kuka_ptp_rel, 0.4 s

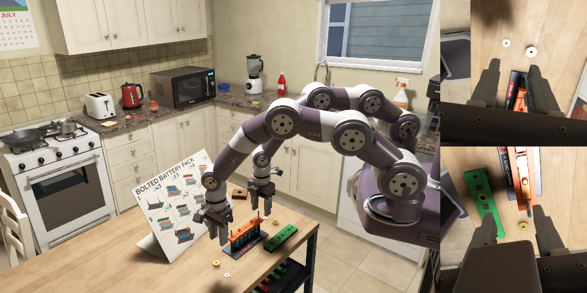R joints -30 54 17 73 0 36 -42, 474 52 132, -1 0 -100, 95 -31 -1, 50. L joints 12 49 17 74 0 39 -121, 529 293 162, -1 0 -100, 95 -31 -1, 36. Torso joints 878. Base. Camera 120 986 831, 44 -80 -40, -88 -46 -5

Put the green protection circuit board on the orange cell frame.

R: PTP_REL {A1 0.37, A2 -2.33, A3 8.98, A4 9.74, A5 0.24, A6 -16.14, A7 -0.68}
R: GRIP(57.2)
L: PTP_REL {A1 0.05, A2 0.43, A3 -0.18, A4 -0.45, A5 0.03, A6 0.28, A7 -0.07}
